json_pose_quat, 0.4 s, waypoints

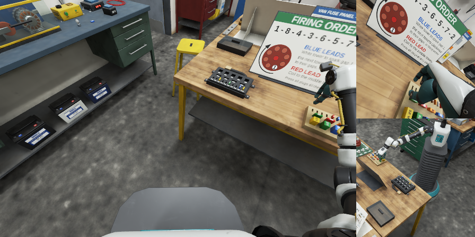R 511 -606 101, 0 -1 -100, 81 -59 1, 15, tips 15 26 124, 15 68 126, 6 44 74, -10 40 66, -21 39 59. Base. Camera 101 -7 531, 59 0 -81, -1 -100 0
{"arm": {"position": [0.511, -0.606, 0.101], "rotation": [0.005, 0.891, 0.454, -0.001], "gripper": 0.015, "thumb": [0.015, 0.026, 0.124], "index": [0.015, 0.068, 0.126], "middle": [0.006, 0.044, 0.074], "ring": [-0.010, 0.040, 0.066], "little": [-0.021, 0.039, 0.059]}, "base": [0.000, 0.000, 0.000]}

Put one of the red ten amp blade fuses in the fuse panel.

{"arm": {"position": [0.466, -0.707, 0.079], "rotation": [0.001, 0.893, 0.450, 0.000], "index": [0.015, 0.068, 0.125], "little": [-0.021, 0.039, 0.060]}}
